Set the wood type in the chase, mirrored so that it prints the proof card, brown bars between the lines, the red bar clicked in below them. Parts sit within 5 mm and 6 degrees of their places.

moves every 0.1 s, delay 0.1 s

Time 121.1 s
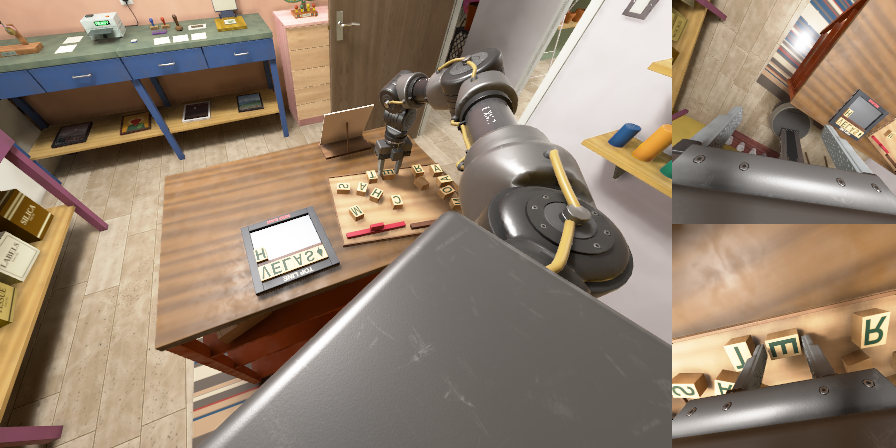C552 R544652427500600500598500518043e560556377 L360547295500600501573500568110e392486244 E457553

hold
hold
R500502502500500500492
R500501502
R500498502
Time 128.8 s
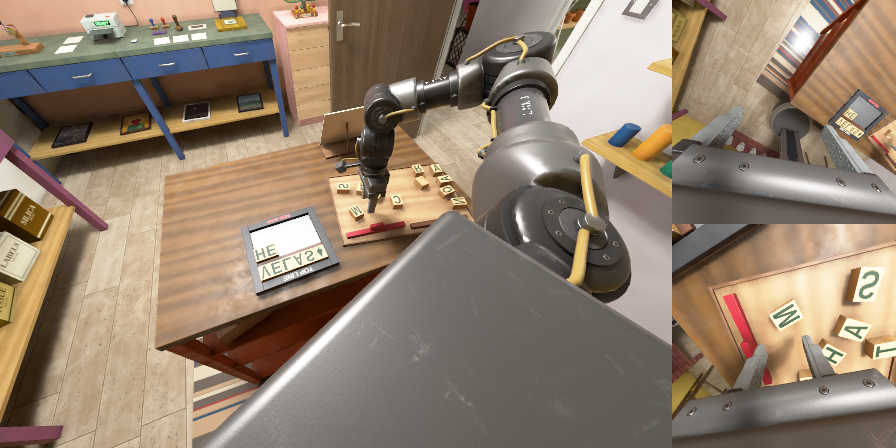C552 R527642383500600500482500598050e577548372 L360547295500600501573500568110e392486244 E457553

R546508525500504500500
R541508522500504500500
R532506517
R520504512500502499500
R511503508
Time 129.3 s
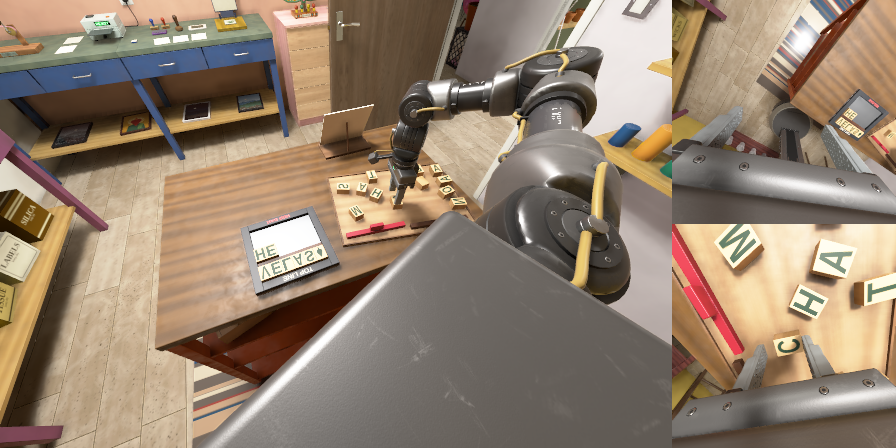C552 R546645393500600500488500599050e589550365 L360547295500600501573500568110e392486244 E457553

hold
hold
hold
hold
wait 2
R499504501
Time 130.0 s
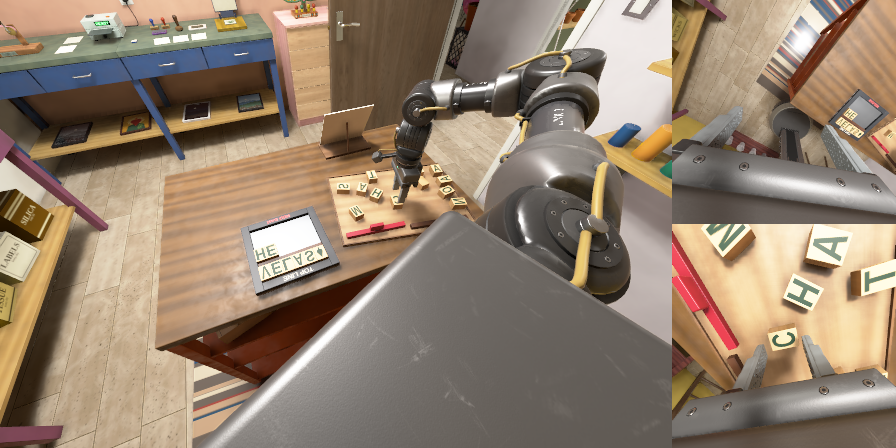C552 R547645393500600500488500599050e590551365 L360547295500600501573500568110e392486244 E457553

R500508501
R500514501
R499517501
R499516501
R499511501500500500487
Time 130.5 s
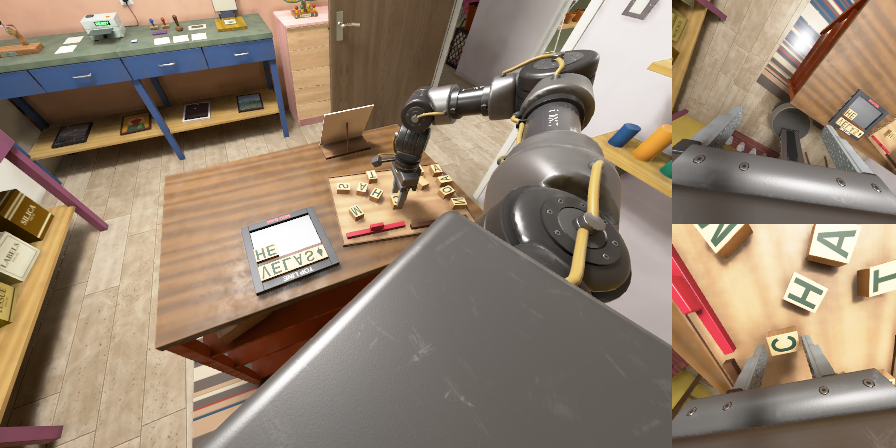C552 R547650393500600500488500599050e588552366 L360547295500600501573500568110e392486244 E457553

hold
hold
hold
hold
R500502502500500500492
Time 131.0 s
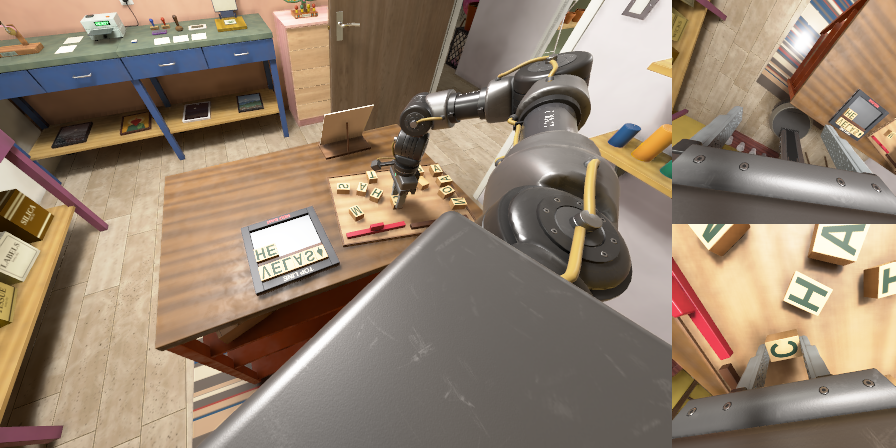C552 R547652393500600500488500599043e588552366 L360547295500600501573500568110e392486244 E457553

R500501502
R499497501
R499492500
R499482501
R498473500500501500500
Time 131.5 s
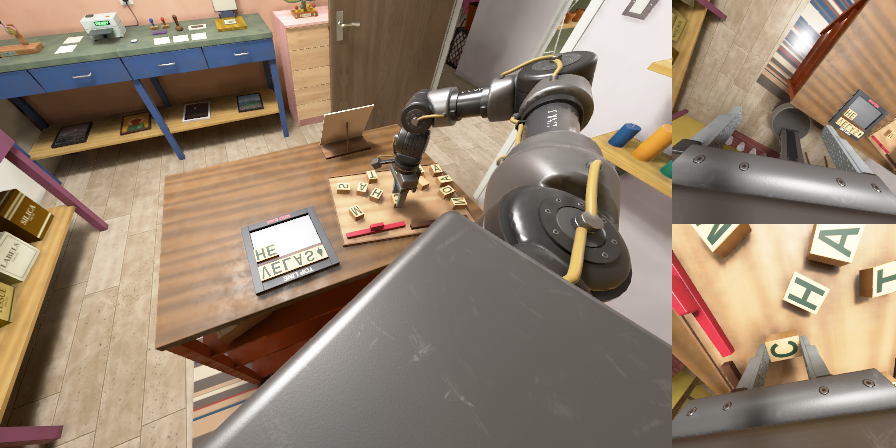C552 R547647393500600500488500599043e589551365 L360547295500600501573500568110e392486244 E457553

R494473498500505500500
R489479496500510500500
R480489492499518500500
R472497489499524500500
R468501486499529499500
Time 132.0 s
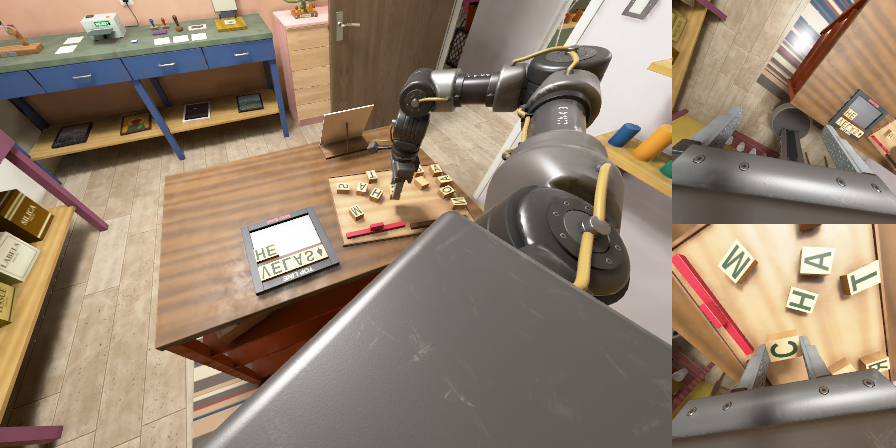C552 R540638390500600500513500599043e587549366 L360547295500600501573500568110e392486244 E457553

R466501485500532500500
R464501483500533500500
R464502483500533500500
R464502483500533500500
R464502484500534500500
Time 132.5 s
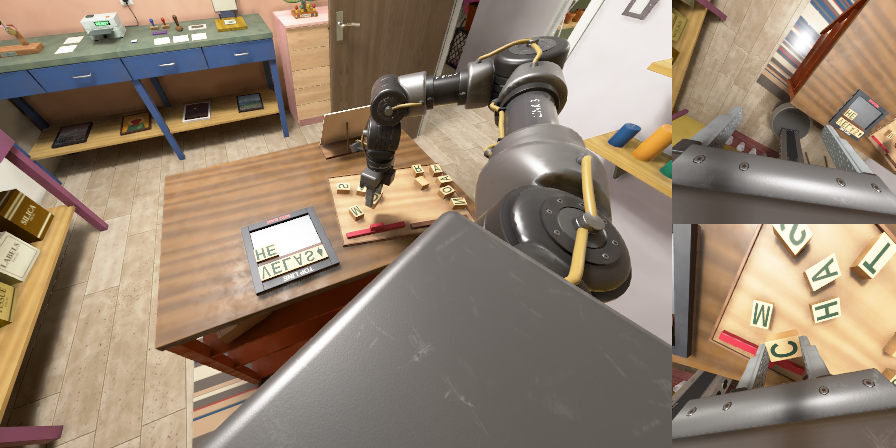C552 R522638381500600500565500576043e574548373 L360547295500600501573500568110e392486244 E457553

R464501484500534500500e477495508
R465501484499533500500e475495507
R465501484499533501500e477495506
R464502483500533501500
R464502483500533500500e469494505
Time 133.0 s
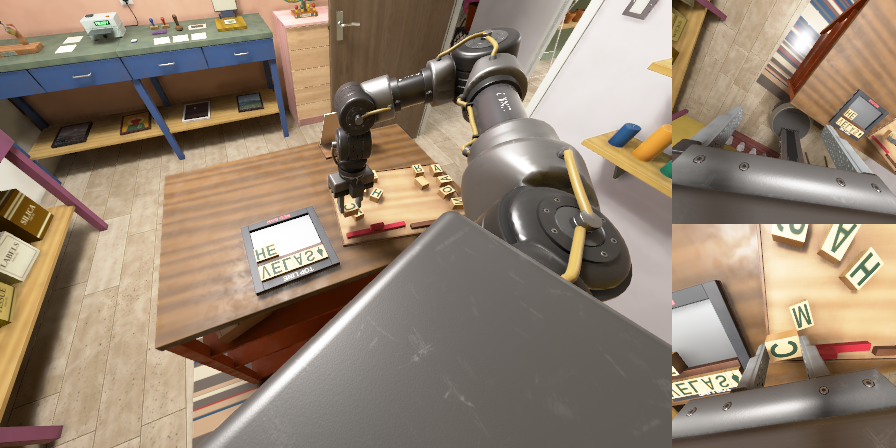C552 R501638371500600500598500520043e557547378 L360547295500600501573500568110e392486244 E457553

R465502484500533500500e468489504
R464502484500534500500
R464503484500534500500
R464506483499534500500
R464507484499533500500
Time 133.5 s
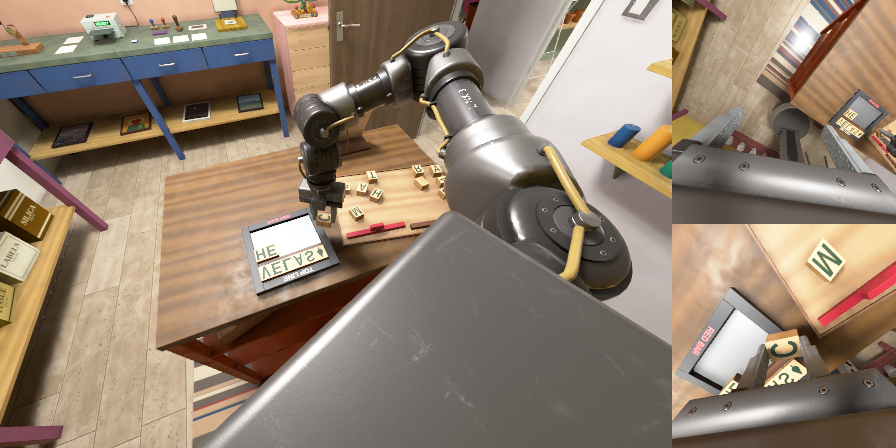C552 R485639363500600500594500466043e536547380 L360548295500600501573500568110e392487244 E457553

R464508484500533500500
R464509484500533500500e466501496
R464509484500533500500
R466509484500531500500
R471508486500527500500e473503492
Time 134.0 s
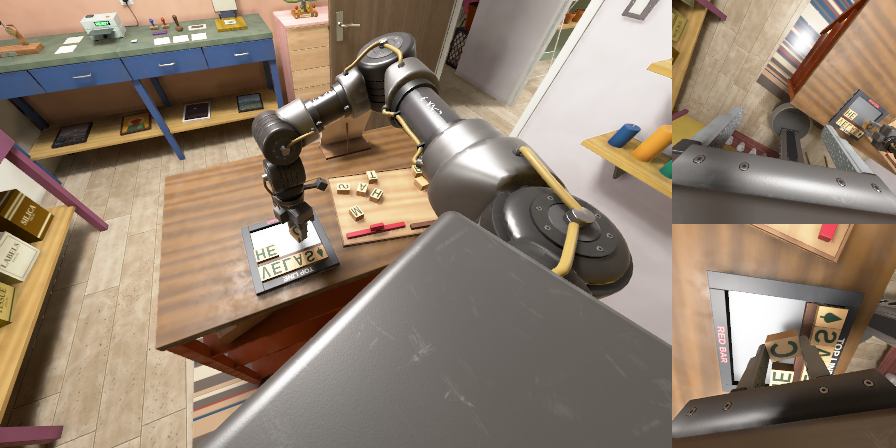C552 R465643353500600500556500417043e516551377 L360548295500600501573500568110e392486244 E457553

R476506490500522500500e477493493
R484505494500515500500e485491495
R491503497500508501500
R496503499500504501500
hold
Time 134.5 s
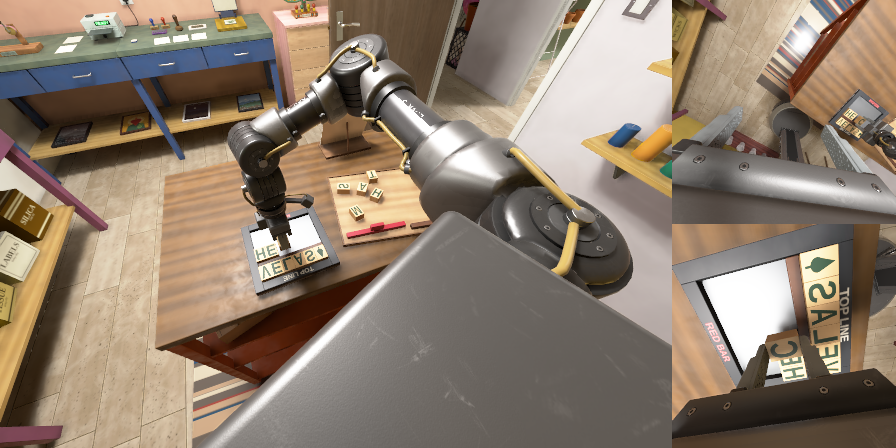C552 R460644350499600500538500407043e507550375 L360547295500600501573500568110e392486244 E457553

hold
hold
hold
R498503501
R498505502500500499500
R499508502
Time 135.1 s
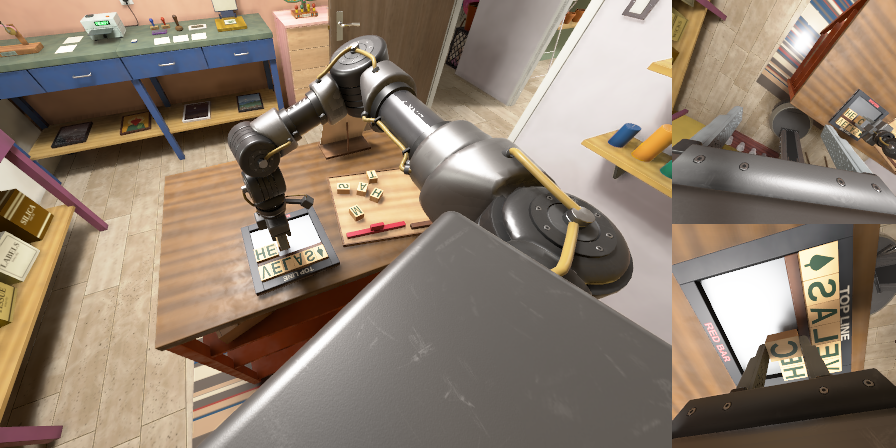C552 R459644350500600500538500408043e507550374 L360547295500600501573500568110e392486244 E457553

R499510501
R498512500
R498512500
R497511499
R496510498
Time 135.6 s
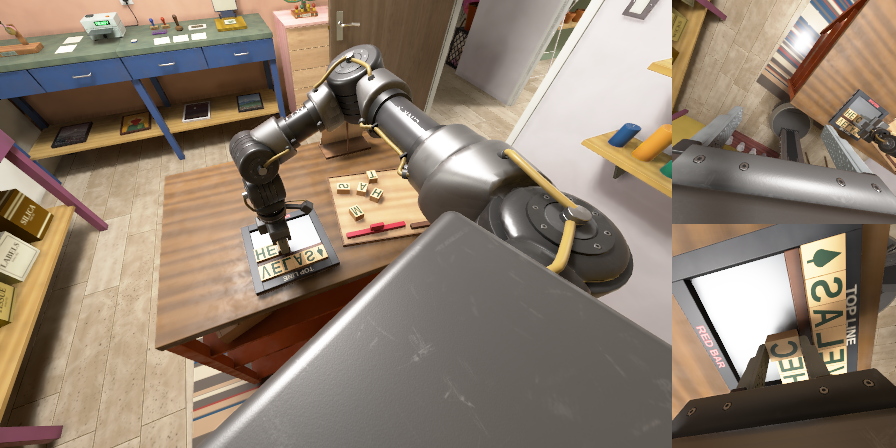C552 R459649350500600500538500408043e506554374 L360547295500600501573500568110e392486244 E457553

R497508498
R498506499
R498505500
R498504500
hold
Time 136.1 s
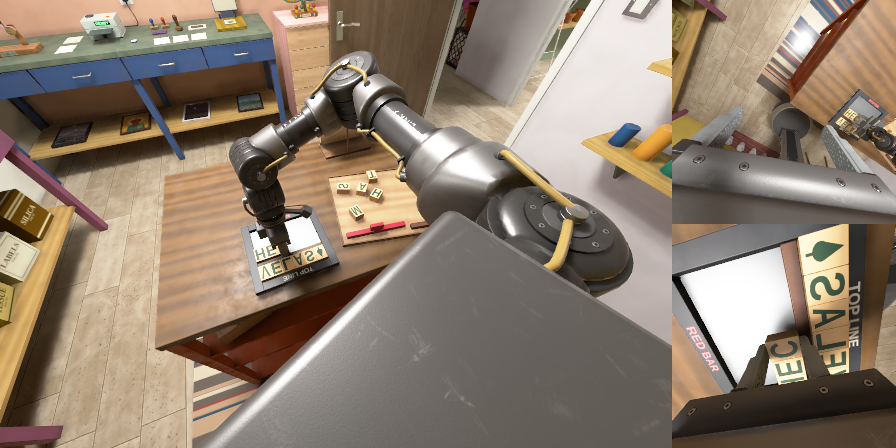C552 R458651349500600500538500407043e504555373 L360547295500600501573500568110e392486244 E457553

hold
R498502501500500500510
R498502501500500500507
hold
R499501502
R499497502
R500492502
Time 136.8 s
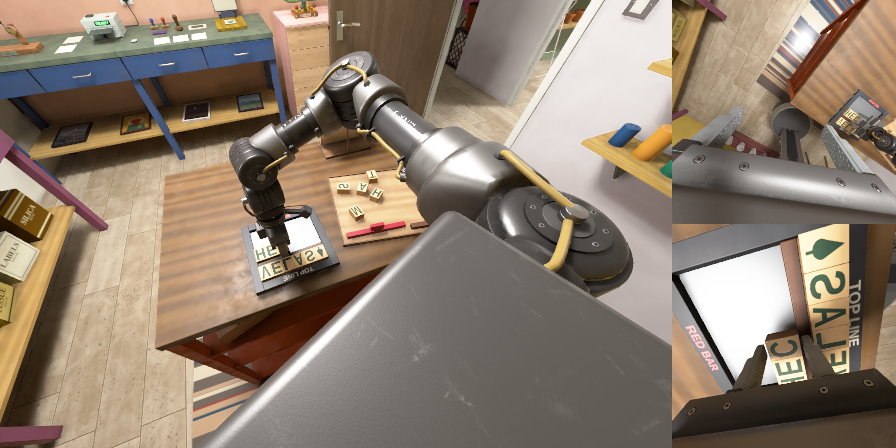C552 R459651349500600500538500407050e505555373 L360547295500600501573500568110e392486244 E457553

R501483502500499500500
R503477504500496500500
R509480508499491500500
R516489513499485500500
R525496520500478499500e533485510
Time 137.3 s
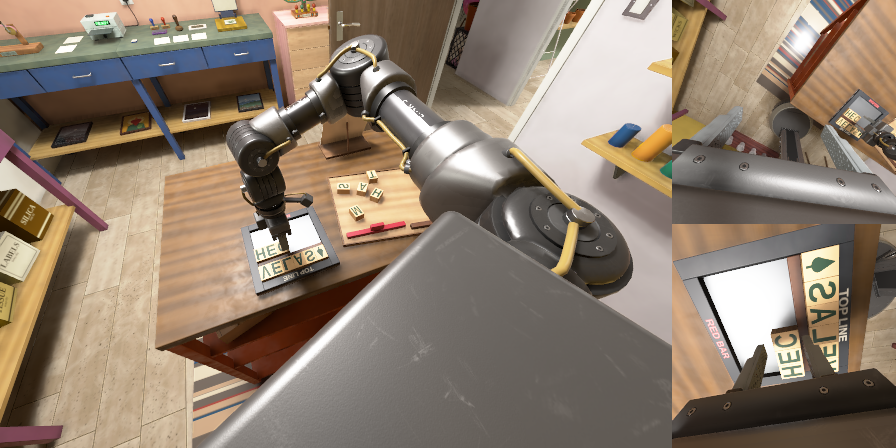C552 R462642351500600500546500411050e511548376 L360547295500600501573500568110e393486244 E457553

R531500525500472499500e537487509
R534502527500469500500e544489509
R536502528500467500500
R536501528500467500500
R536502528500467499500
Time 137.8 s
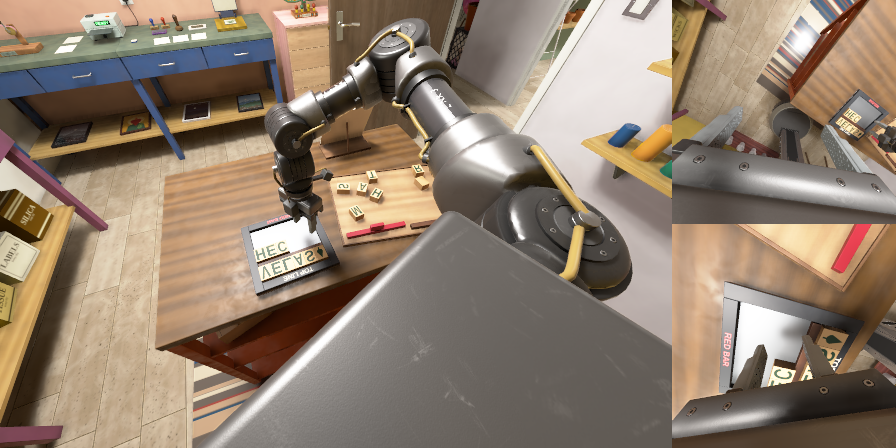C552 R481641365500600500588500452050e531545379 L360547295500600501573500568110e392486244 E457553

R536502528500467499500
R536502529500467500500
R536502529500467500500e548493497
R537502528500467500500e545492495
R536502528500467500500e545499493 Le499492485
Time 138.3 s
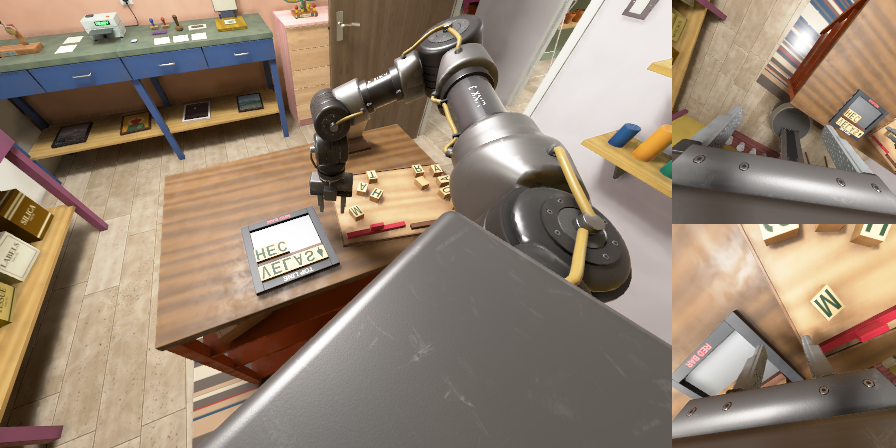C552 R498641378500600500600500503050e551543379 L360547295500600501573500568110e392486243 E457553

R536503528500467499500e546506492
R536505529500467499500
R536506529500467500500
R536507528500467500500
R535507527500468500500
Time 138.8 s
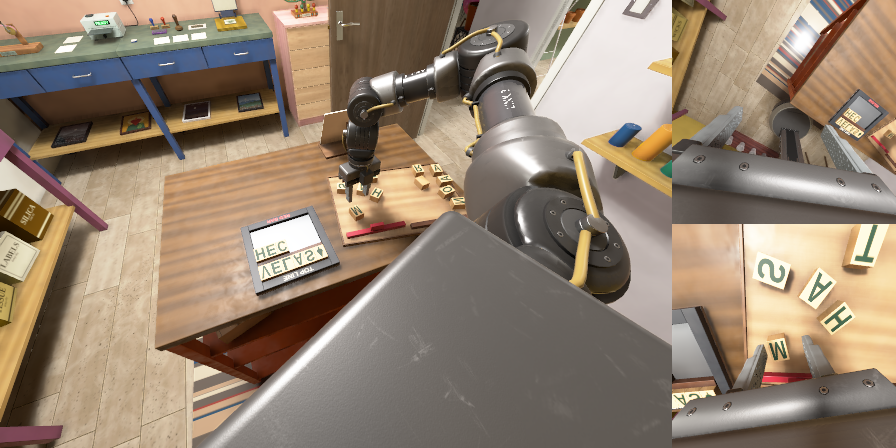C552 R518642392500600500581501559050e567546375 L360547295500600501573500568110e392486244 E457553

R530507523501472500500e529505490
R524506519501477499500e526505491 Le497490485
R516505513500485499500
R508503509500492500500
R503502505500497500500
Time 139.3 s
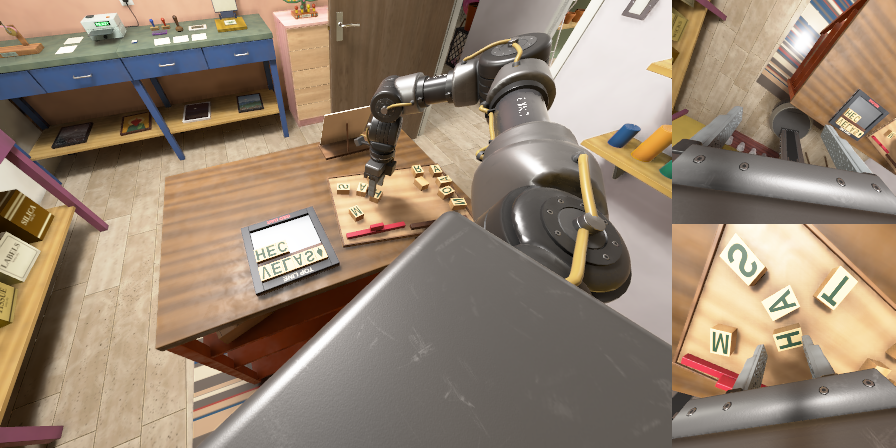C552 R531645401500600500551500586050e573548373 L360547295500600501573500568110e392487244 E457553

hold
hold
hold
hold
R499504501
R499508500
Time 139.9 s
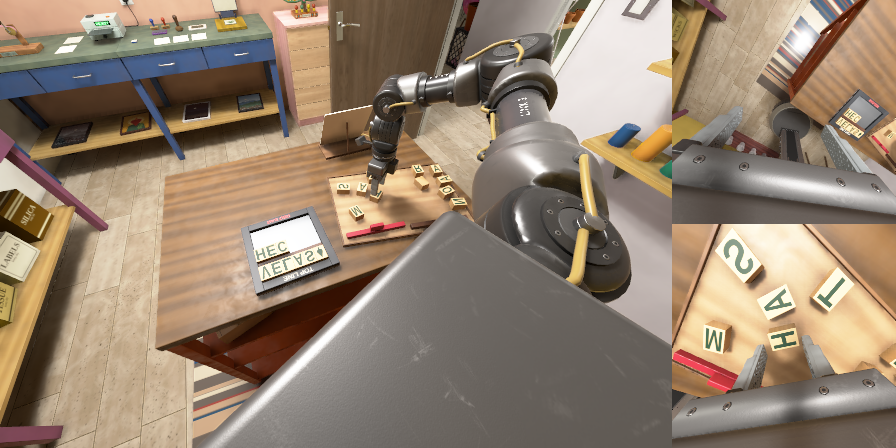C552 R531645401500600500550500586050e573549373 L360547295500600501573500568110e392487244 E457553

R499514501
R499517501
R500516501
R500511502500500500487
hold
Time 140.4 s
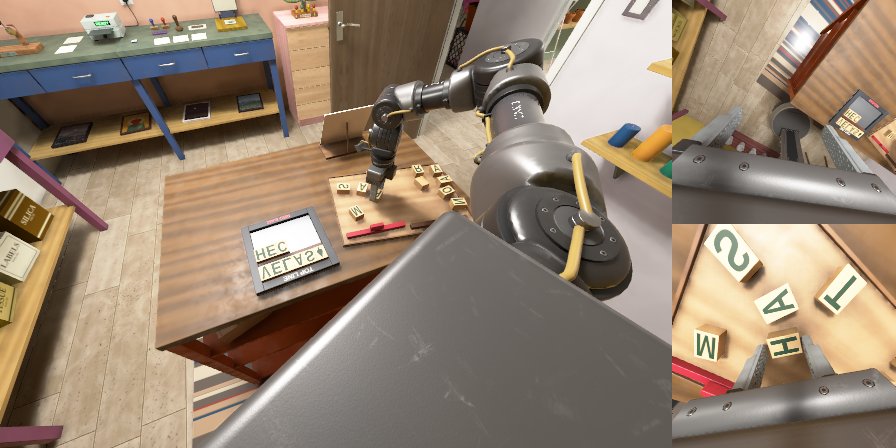C552 R532651401500600500550500586050e572551374 L360547295500600501573500568110e392487244 E457553

R499502501
hold
hold
hold
R499501502500500500491
R499497501
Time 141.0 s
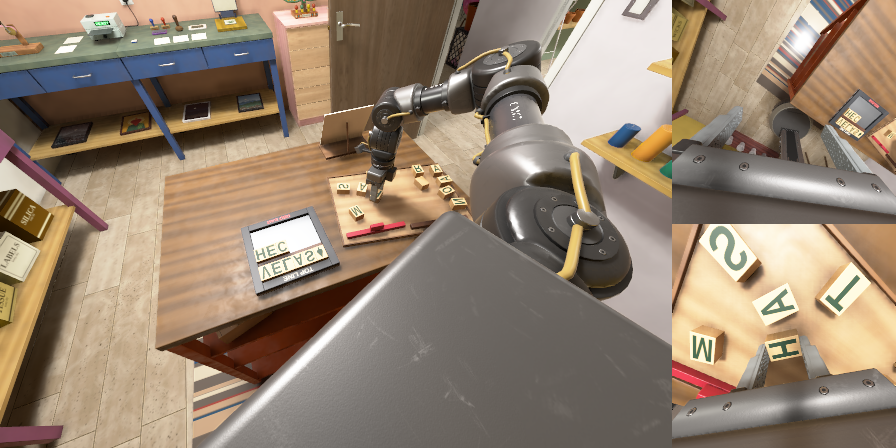C552 R531652401500600500550500586043e572551374 L360547295500600501573500568110e392487244 E457553

R500492501
R499481501
R498473500500501500500
R494473497500505500500
R489479493500511499500
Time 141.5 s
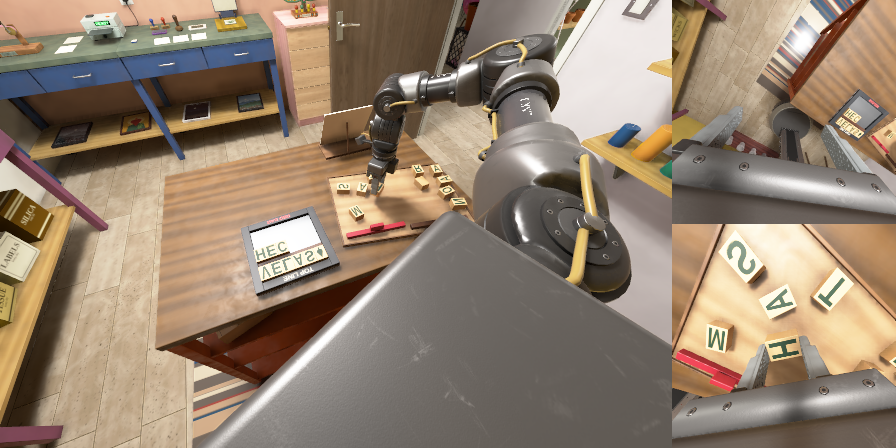C552 R531641400499600501553500585043e575547373 L360547295500600501573500568110e392487244 E457553

R481490488499518499500
R473497483499525500500
R468501478499530500500
R465501476500533500500
R465502475500534500500
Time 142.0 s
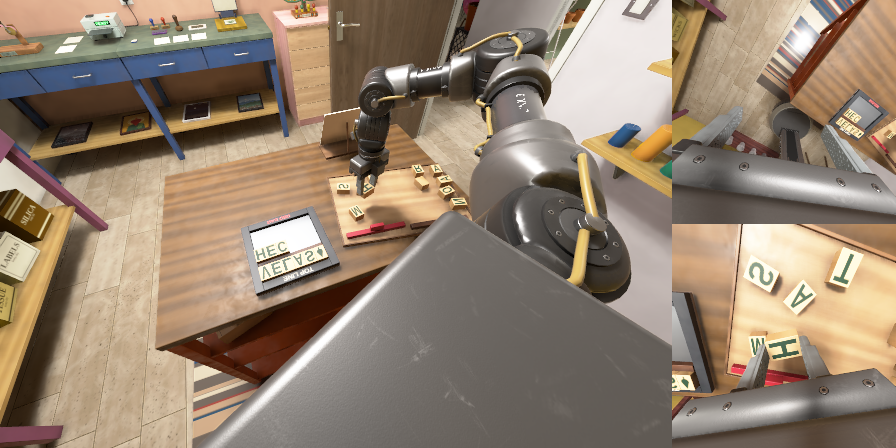C552 R515638389500600500588500548043e568547375 L360547295500600501573500568110e392487244 E457553

R465502475500535500500
R464501475500535500500e482497505
R465501476500534500500e480496505
R465502476499534500500e477497504 Le499491485
R464502475499535500500
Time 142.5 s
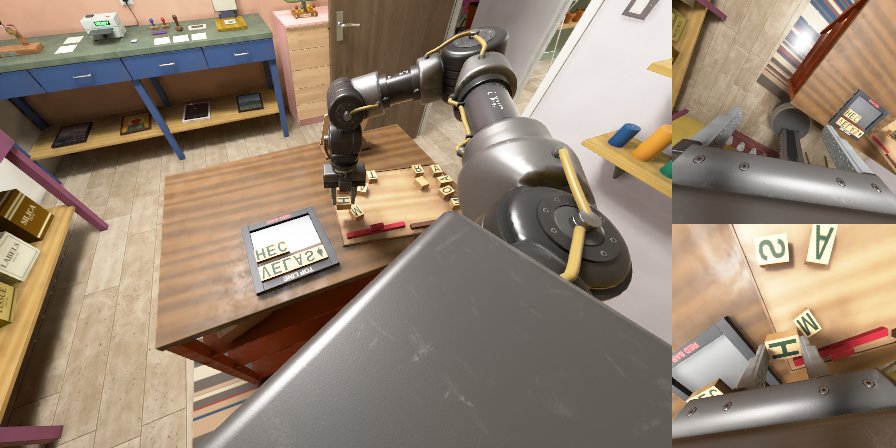C552 R499638377500600500600500494043e552547379 L360548295500600501573500568110e392487243 E457553

R465503475500535500500e470496502
R465503476500535500500e468491501
R465506476500534500500e469495501
R465509475499534500500e467501499
R465511475499534500500e467504498
